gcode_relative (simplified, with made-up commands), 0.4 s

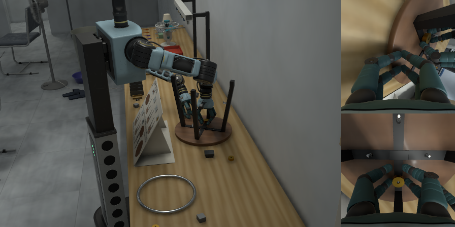R 427 -77 42, -6 -7 -100, -74 67 0, 17, tips 19 -19 130, 19 15 129, -19 21 131, -19 -20 131. L 395 31 27, 2 -67 -74, 3 -74 67, 0, tips 18 12 131, 19 0 125, -19 0 126, -19 13 131. Base. Camera -382 -1700 1025, 32 83 -46, 92 -38 -5

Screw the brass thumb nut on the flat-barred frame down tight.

T1 G91 G1 X-0.6 Y0.2 Z0.3 A0.0 B0.0 C-0.3 S29.1
T1 M100 (thumb) 0.0 3.3 -0.1
T1 M100 (index) 0.0 -3.4 0.2
T1 M100 (ring) 0.0 0.2 0.1
